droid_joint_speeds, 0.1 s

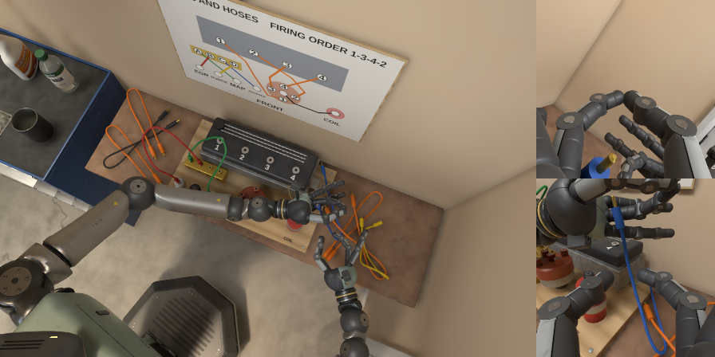R joints 13 56 -11 97 -31 27 136, 637 -269 187, 62 78 -5, 78 -62 9, 23, tips 0 -21 145, 23 103 129, 0 19 147, -23 103 129. L joints 69 5 -97 66 32 1 -162, 706 -245 267, 53 -81 27, -78 -33 53, 0, tips 0 6 144, 23 -91 138, 0 -9 146, -23 -90 138. Torso joints 701. Base. Camera 404 -226 1309, 23 18 -96, 61 -79 0

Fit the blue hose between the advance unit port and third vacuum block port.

[0.00, -0.14, -0.16, -0.11, 0.21, -0.01, -0.52, 0.82, 0.000, 0.000, 0.000, 0.000, 0.000, 0.000, 0.000, 0.000, 0.000, 0.000, 0.000, 0.000, 0.00, 0.00, 0.00, 0.01, 0.00, -0.01, 0.00, 1.00, 0.000, 0.000, 0.000, 0.000, 0.000, 0.000, 0.000, 0.000, 0.000, 0.000, 0.000, 0.000, 0.000, 0.000, 0.000, 0.00]
